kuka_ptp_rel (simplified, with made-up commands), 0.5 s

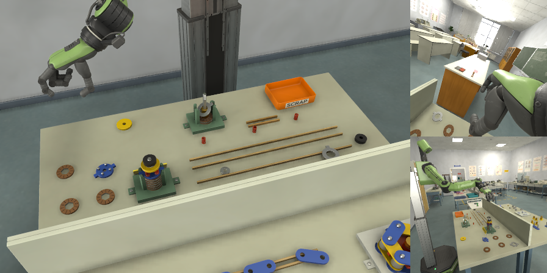R joints 19 54 71 -81 88, 459 -702 1169, 16 -29 -94, -17 -95 26, 37, tips 15 11 113, 15 83 114, 7 44 74, -10 40 66. Torso joints 937. Base. Camera 1231 -737 1749, -61 32 -72, 47 88 -1

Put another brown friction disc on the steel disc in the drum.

PTP_REL {A1 0.20, A2 0.23, A3 0.13, A4 -0.28, A5 -0.20}
GRIP(37.0)
SET_torso({t1 -20.3})
